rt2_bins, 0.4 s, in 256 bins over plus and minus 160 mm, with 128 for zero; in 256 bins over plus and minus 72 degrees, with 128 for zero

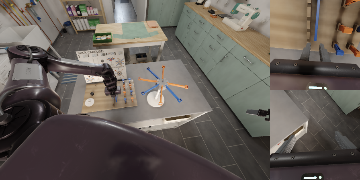R 430 -466 1224, 51 -23 -83, -12 -97 20, 110. L 385 307 955, -1 3 -100, 49 -87 -3, 24. Base. Head 22 57. Camera 119 25 1609, 50 20 -84, 37 -93 0

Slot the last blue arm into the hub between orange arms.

0 128 128 128 128 128 128 0 128 129 102 125 127 129 200 128 128 128 128 128
